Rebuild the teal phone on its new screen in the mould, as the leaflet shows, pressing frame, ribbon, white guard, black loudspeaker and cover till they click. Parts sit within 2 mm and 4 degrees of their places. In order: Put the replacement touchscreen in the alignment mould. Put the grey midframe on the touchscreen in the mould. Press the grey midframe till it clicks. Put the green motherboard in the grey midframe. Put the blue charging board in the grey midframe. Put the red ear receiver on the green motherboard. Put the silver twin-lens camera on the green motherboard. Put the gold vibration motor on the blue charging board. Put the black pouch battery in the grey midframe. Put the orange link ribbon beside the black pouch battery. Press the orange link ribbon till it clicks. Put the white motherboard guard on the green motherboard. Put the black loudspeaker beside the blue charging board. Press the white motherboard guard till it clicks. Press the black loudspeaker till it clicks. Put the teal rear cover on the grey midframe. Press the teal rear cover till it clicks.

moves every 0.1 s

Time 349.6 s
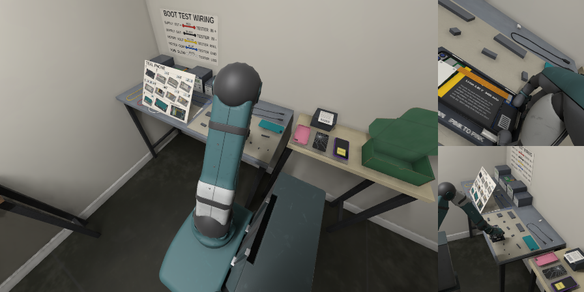C550 R532663403484598512552498585026t516519606i516575608m506544568e515538326 E441550

R500501499t500498501i500501500
R500501499t501498500
hold
Rt501497500
hold
R500500500
R501494499
R502486497t500500499i500501500m500500502
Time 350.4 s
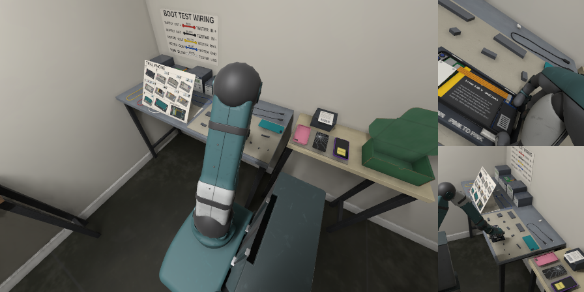C550 R532662403484598512553498585029t517516607i516576608m506544568e515538325 E441550

R504483492499501499500t500501500m500500504
R506485489m500500505
R504492492m500500504
R502497497
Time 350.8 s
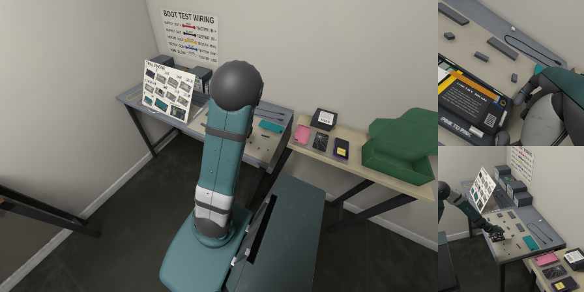C550 R534656400485598512553498585028t517517607i516577608m506544573e513535319 E441550

hold
Ri500499500m500500501
Rt500501500i500500499
Rt514508503i500507502m500500507
Rt538526501i501527509m498510532
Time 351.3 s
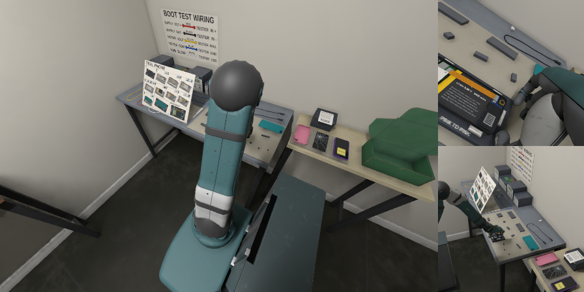C550 R534656400485598511553498585027t519519608i516578608m506543576e514534318 E441550

Rt549546490i505551500m497553551
Rt538560475i507552490m498597528
Rt508561467i508533486m500598494
Rt490544473i506514490
